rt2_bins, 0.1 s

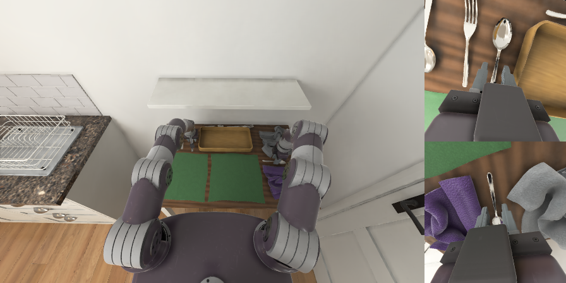R 511 -389 30, 0 0 -100, 99 -10 0, 30. L 670 136 32, 34 2 -94, 4 -100 -1, 33. Base. Head 0 52. Camera 20 -1 845, 61 0 -79, 0 -100 0

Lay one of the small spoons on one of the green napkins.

0 128 128 127 128 127 127 175 128 128 127 128 128 128 165 128 128 128 128 128
